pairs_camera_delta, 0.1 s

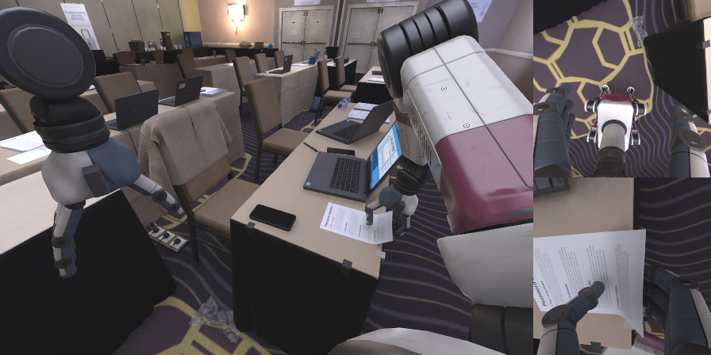R 357 148 674, -10 80 59, 90 33 -29, 42, tips 0 -33 145, 23 26 147, 0 26 147, -23 26 147. L -213 80 331, 0 83 55, 80 -33 50, 126, tips 0 76 145, 23 -74 147, 0 -74 147, -23 -74 147. Camera 520, 0 -83 -55

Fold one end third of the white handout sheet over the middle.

R: position x=-3 y=-1 z=+2 rotation rx=+0.3 ry=-0.1 rz=+0.4 grip=+4 thumb thumb_x=+0 thumb_y=+0 thumb_z=-1 index index_x=+0 index_y=+6 index_z=+0 middle middle_x=+0 middle_y=+6 middle_z=+0 ring ring_x=+0 ring_y=+6 ring_z=+0 | L: position x=-1 y=+0 z=+1
